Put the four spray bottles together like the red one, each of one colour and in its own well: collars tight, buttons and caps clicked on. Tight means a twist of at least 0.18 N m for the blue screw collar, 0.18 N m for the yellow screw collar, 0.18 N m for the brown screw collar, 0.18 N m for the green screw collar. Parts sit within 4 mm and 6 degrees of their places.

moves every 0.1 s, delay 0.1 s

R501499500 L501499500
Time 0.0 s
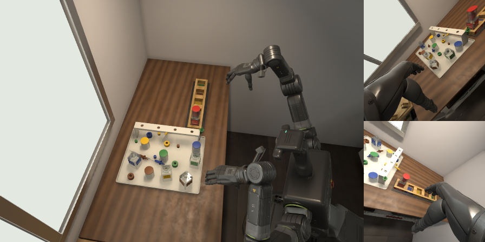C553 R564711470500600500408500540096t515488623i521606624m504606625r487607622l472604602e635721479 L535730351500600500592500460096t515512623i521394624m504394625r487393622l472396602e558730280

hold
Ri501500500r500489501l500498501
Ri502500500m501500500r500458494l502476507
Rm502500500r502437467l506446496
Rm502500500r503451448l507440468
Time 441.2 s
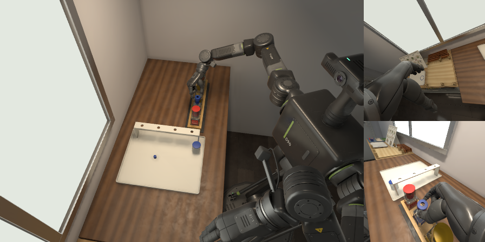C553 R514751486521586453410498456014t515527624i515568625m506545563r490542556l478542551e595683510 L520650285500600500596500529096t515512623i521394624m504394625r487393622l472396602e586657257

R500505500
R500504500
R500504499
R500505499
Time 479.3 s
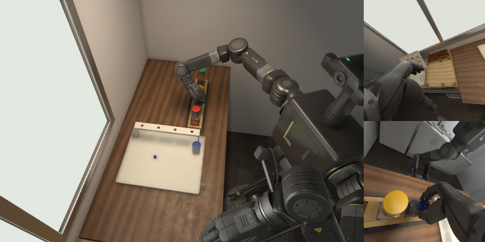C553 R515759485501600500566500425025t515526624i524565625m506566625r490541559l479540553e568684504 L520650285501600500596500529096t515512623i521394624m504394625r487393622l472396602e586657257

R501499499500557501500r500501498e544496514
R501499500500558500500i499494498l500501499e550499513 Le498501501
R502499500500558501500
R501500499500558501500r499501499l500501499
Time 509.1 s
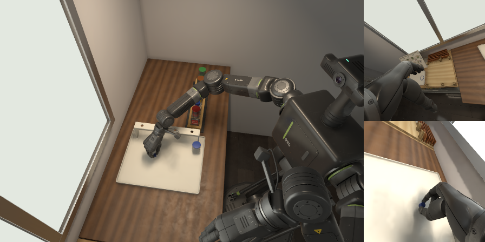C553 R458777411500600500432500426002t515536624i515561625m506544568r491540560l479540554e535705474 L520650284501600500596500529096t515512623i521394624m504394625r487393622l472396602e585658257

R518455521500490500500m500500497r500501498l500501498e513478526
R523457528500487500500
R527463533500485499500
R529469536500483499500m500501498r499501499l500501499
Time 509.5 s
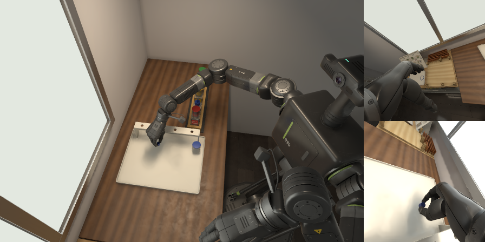C553 R466760421499600500444500417002t515536624i515561625m506544564r491541558l479541552e543697486 L520650284501600500596500529096t515512623i521394624m504394625r487393622l472396602e585658257

R531473539500481499500
R533478541499480499500
R534482543499479499500r500501499
R535485544500479499500
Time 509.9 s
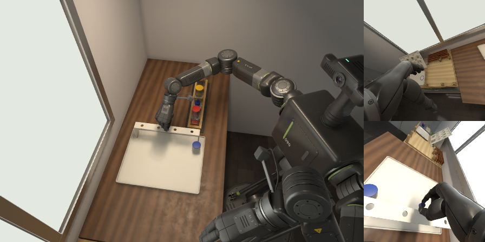C553 R478749438500600500468500405002t515536624i515561625m506545563r490541557l478542551e554692495 L520650284501600500596500529096t515512623i521394624m504394625r487393622l472396602e585658257

R535487544500479499500
R535489543500479499500
R535491544500479498500
R535492545500478498500
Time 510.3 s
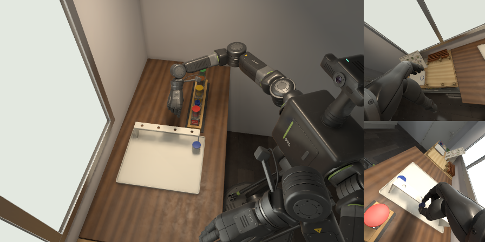C553 R493745456500600500498500400002t515536624i515561625m506545563r490542556l478542551e564687502 L520650285501600500596500529096t515512623i521394624m504394625r487393622l472396602e585658257

R535494544500478499500
R535497544501479499500
R534501542501480499500
R529506536500483499500
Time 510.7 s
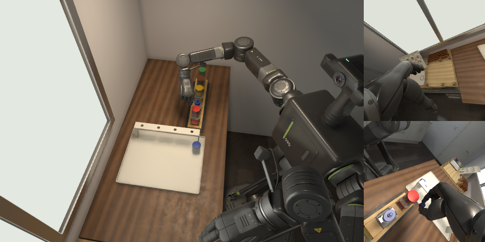C553 R506743475501600501528500404002t515536624i515561625m506545563r490542556l478542551e571682505 L520650285501600500596500529096t515512623i521394624m504394625r487393622l472396602e585658257

R523511528500486499500
R515512518501491499500
R508509509501495499500
R503505503
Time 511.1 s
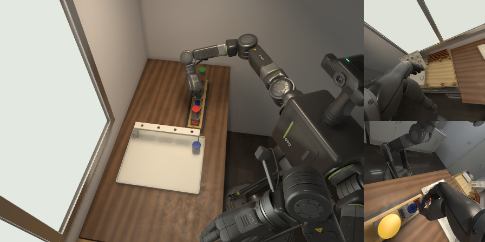C553 R515747485501600501544500410002t515536624i515561625m506545563r490542556l478542551e573681506 L520650285500600500596500529096t515512623i521394624m504394625r487393622l472396602e585658257

R501501500
hold
hold
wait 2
R500499498
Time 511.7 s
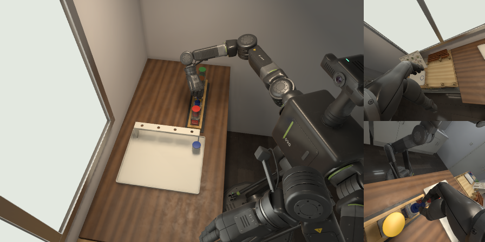C553 R515748486502600501545500410002t515536624i515561625m506545563r490542556l478542551e573681506 L520650285500600500596500529096t515512623i521394624m504394625r487393622l472396602e585658257

hold
hold
hold
R500500499t501518493i503482493r500501500
R500502499t501523491i504477491
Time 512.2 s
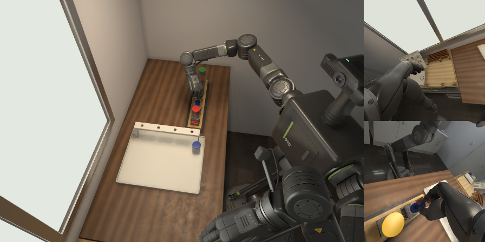C553 R515748485502600501545500410002t515536624i515561625m506545563r490542556l478542551e573682505 L520650285500600500596500529096t515512623i521394624m504394625r487393622l472396602e585658257

R501503499i504477490
R501504499t502523490
R501504499
R500505499
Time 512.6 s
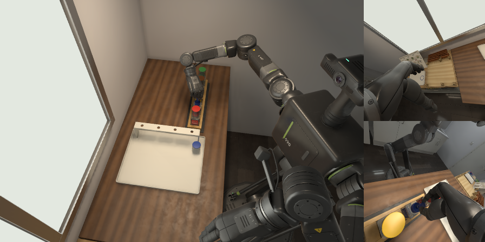C553 R515750485502600501545500410001t514537624i516561625m506545563r490543556l478542551e573682505 L520650285500600500596500529096t515512623i521394624m504394625r487393622l472396602e585658257

R500505499
R501499499
R501497499
hold
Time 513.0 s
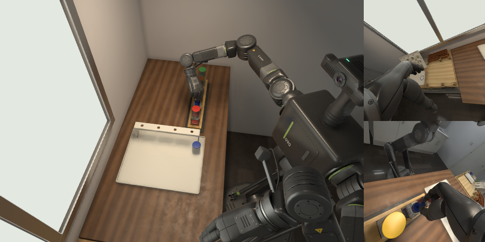C553 R515751485502600501545500410001t514537624i516561625m506545563r490543556l478542551e572682505 L520650285500600500596500529096t515512623i521394624m504394625r487393622l472396602e585658257

hold
hold
Rt504523491
hold
R500500499
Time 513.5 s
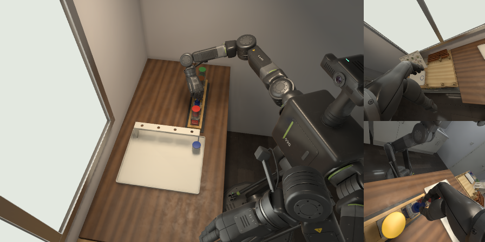C553 R515750485502600501545500410001t515536624i516561625m506545563r490543556l478542551e572682505 L520650284500600500596500529096t515512623i521394624m504394625r487393622l472396602e585658257

R500501499
R501503499
R501504500
R501505500
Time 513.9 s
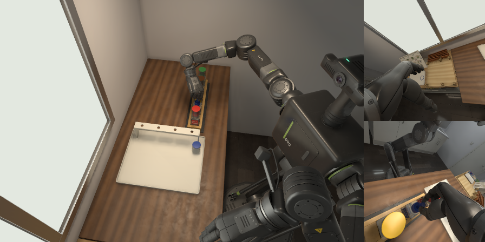C553 R515751485501600501544500410001t515536624i516561625m506545563r490543556l478542551e572682505 L520650284500600500596500529096t515512623i521394624m504394625r487393622l472396602e585658257

R500506499
hold
hold
hold
